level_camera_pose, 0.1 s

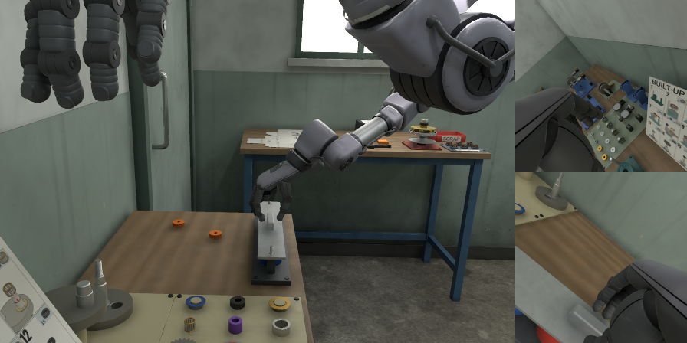R 41 400 1008, -3 100 0, -100 -3 -5, 29, tips 15 25 124, 22 69 125, 5 69 125, -11 41 65, -27 38 59. L -97 19 296, 0 100 0, 22 0 98, 96, tips 15 12 123, 26 -105 124, 5 -106 125, -16 -106 122, -40 -102 103. Base. Camera 484, 1 27 96, 100 -2 0
R510600502497600500400497495029t500500500i500500500m500500500r500500500l500500500 L476505324500600500522500598096t500500500i500500500m500500500r500500500l500500500 B500500500

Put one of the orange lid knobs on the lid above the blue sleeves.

R510593502497600500400498495031t500498500i500502500m500502500
